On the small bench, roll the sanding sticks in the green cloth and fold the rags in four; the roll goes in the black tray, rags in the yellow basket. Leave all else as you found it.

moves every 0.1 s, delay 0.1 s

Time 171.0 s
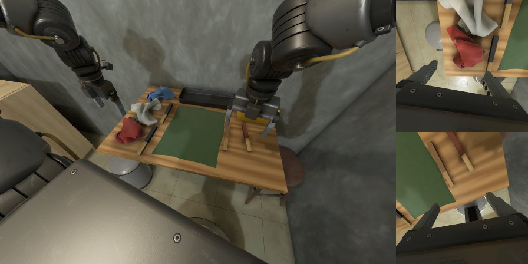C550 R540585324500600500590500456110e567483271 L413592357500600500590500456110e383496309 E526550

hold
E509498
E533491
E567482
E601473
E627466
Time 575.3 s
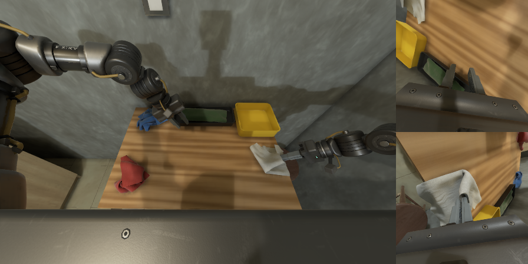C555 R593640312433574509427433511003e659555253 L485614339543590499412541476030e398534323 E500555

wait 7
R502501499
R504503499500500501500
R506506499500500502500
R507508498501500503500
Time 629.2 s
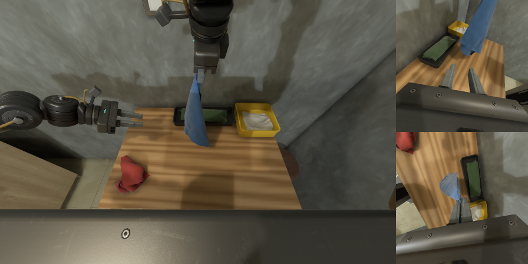C555 R503558335493596528502473596002e568481301 L449599332586547521524501403030e347550271 E500555

hold
hold
hold
hold
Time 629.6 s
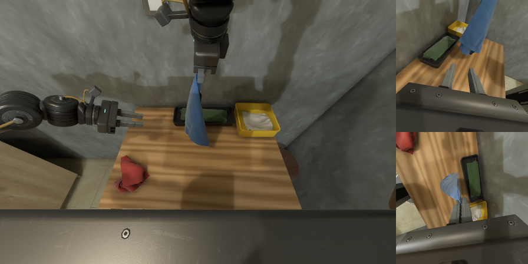C555 R503558335493596528502473596002e568481301 L449599332586547521524501403030e347550271 E500555

hold
hold
hold
hold
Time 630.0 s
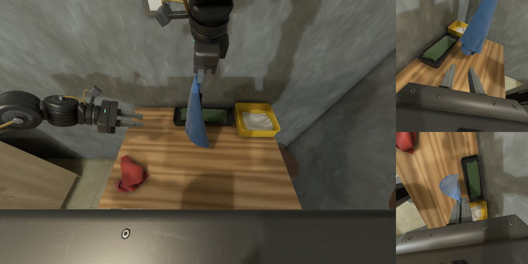C555 R503558335493596528502473596002e568481301 L449599332586547521524501403030e347550271 E500555

hold
hold
hold
hold
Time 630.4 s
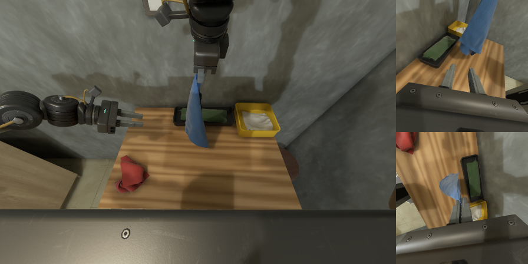C555 R503558335493596528502473596002e568481301 L449599332586547521524501403030e347550271 E500555

hold
hold
hold
hold
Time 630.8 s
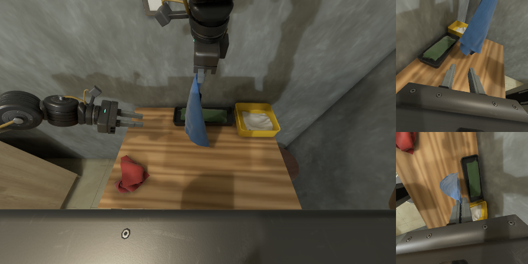C555 R503558335493596528502473596002e568481301 L449599332586547521524501403030e347550271 E500555

hold
hold
hold
R500500500500499500500 L502500499
R500500500500497500500 L503501499500501499500
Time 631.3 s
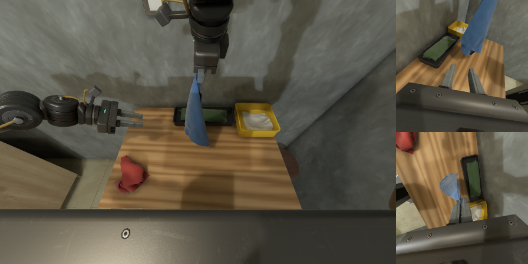C555 R503558335493596528502473596002e568481301 L449599332586547521524501403030e347550271 E500555

R500500500500493500500 L505502499500502498500
R500499500500489500500 L507502499500502497500
R500499500500486500500 L510502498500502496500
R500500500500484500500 L511503497500503495500
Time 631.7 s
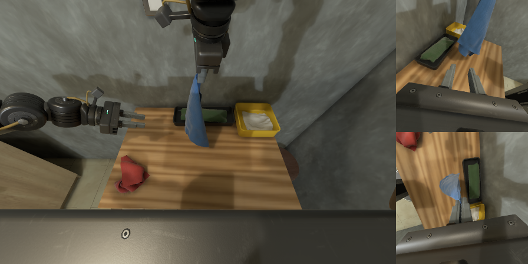C555 R503558335490596527492472596002e569481302 L451600332588544520522500402030e347551273 E500555

R500500500500483500500 L511504497501503495500
R500500500500484500500 L511504497501503496500
R500500500500484500500 L511504497501503496500
R500500500500484500500 L511503497501503495500
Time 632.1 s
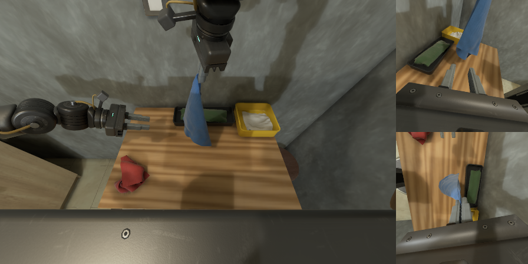C555 R503558335485596524471472592002e573483303 L455601330591539516518499402030e348553275 E500555

R500500500500483501500 L511504497500503495500
R500500500500483501500e509501500 L511503497500503495500
R500500500500484500500 L511503497501503495500
R500499500500484500500 L511504497501503495500
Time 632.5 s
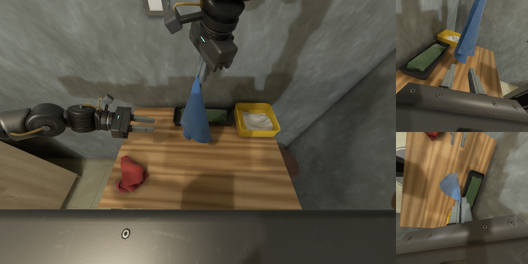C555 R502558335479596520451472582002e577484303 L460602329594532512514499401030e350556279 E500555

R500499500500484500500 L511504497500503496500
R500500500500483500500 L511503498500503496500
R500500500500483500500 L512503498501504496500
R500500499500483500500 L511504497501504495500
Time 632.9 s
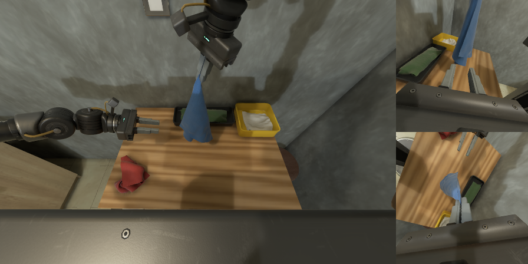C555 R502558335476596515433472569002e579485304 L464604328596527508509499400030e352559282 E500555

R501500500500484500500 L511504497500503495500
R501500499500484500500 L511503497500503495500
R500500500500484500500 L511503497501503495500e507507510
R500500500500484500500 L511503497501503495500e507506510
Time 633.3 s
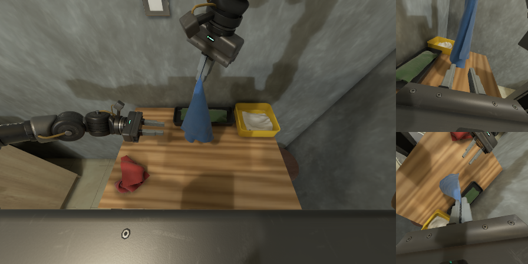C555 R503558335473596509420472553002e581486304 L468605327598520504504499400030e355563286 E500555

R501500500500484500500 L510504497501502496500
R501499499500485501500 L509503497500503496500
R500499499500487501500 L508503497500503497500
R500500499500489500500 L507502498500502497500
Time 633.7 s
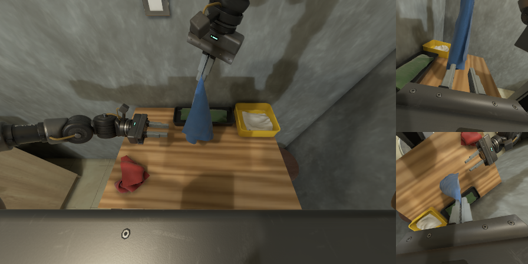C555 R503558335471596503410472534002e581487305 L472607326599514500500500400030e357566289 E500555

R501500500500491500500 L506502498501501497500
R501500500500493500500 L505501499501501498500
R500500500500496500500 L503501499500501499500
R500500499501497500500
